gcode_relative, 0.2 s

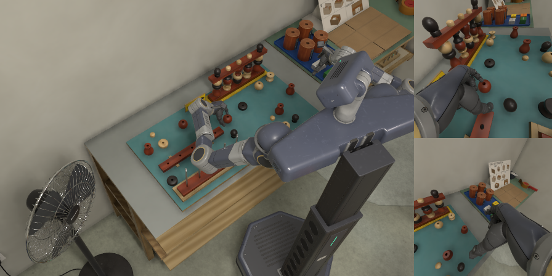R 500 -283 328, 28 29 -92, 71 -71 0, 72, tips 15 -12 123, 15 106 124, 6 43 74, -10 40 66, -22 39 60. L 554 140 87, -28 -35 -90, -80 60 2, 40, tips 15 -9 124, 15 -84 125, 7 -43 74, -10 -40 66, -22 -40 59. Base. Camera -514 718 1650, 52 -24 -82, -40 -92 1

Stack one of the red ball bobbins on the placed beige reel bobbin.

T1 G91 G1 X0.2 Y-0.4 Z-0.2 A0.0 B0.0 C0.0 S71.6
T2 G91 G1 X16.8 Y-14.2 Z-3.4 A0.8 B-1.1 C4.1 S39.7
